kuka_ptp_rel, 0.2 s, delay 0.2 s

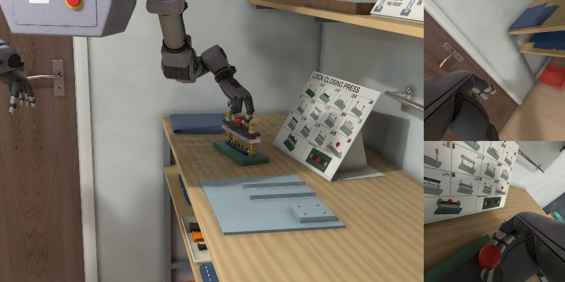R joints 38 -4 47 -34 -106 120, 544 -333 128, -1 0 -100, -51 -86 0, 34, tips 15 24 124, 23 74 125, 5 72 125, -12 43 56, -28 41 51. L joints -34 33 137 11 -63 26, 320 341 175, 0 0 -100, -100 0 0, 96, tips 15 12 123, 26 -105 124, 5 -106 125, -16 -106 122, -40 -102 103. Torso joints 605. Base. Camera -1368 -649 589, 94 20 -27, 21 -98 1

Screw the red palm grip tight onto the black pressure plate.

R: PTP_REL {A1 -0.09, A2 0.22, A3 0.38, A4 -0.15, A5 0.44, A6 -1.16}
R: GRIP(19.5)
R: SET_thumb({thumb_x -2.3, thumb_y -11.5, thumb_z 3.8})
R: SET_index({index_x 0.7, index_y 5.5, index_z 1.7})
R: SET_middle({middle_x 0.0, middle_y 4.3, middle_z 2.0})
L: PTP_REL {A1 0.15, A2 -0.21, A3 -0.01, A4 0.01, A5 -0.13, A6 -0.19}
